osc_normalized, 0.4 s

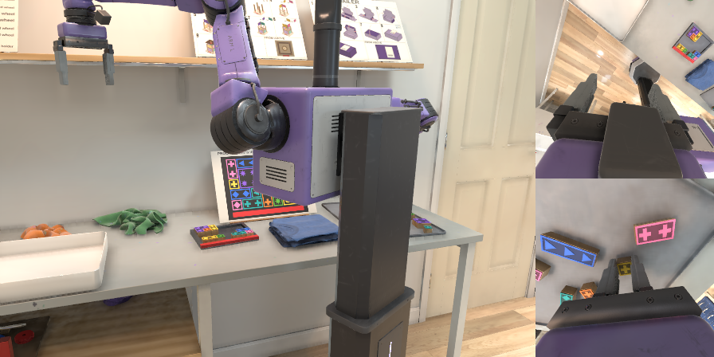R 281 -700 30, 1 0 -100, 0 -100 0, 24. L 442 408 539, 0 0 -100, 0 -100 0, 94. Base. Camera -539 753 526, 70 -67 -23, -69 -72 0

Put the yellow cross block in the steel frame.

[0.031, 0.098, 0.268, -0.002, 0.006, -0.020, 0.63, 0.000, 0.000, 0.000, 0.000, 0.000, 0.000, -1.00, 0.000, 0.000, 0.000]
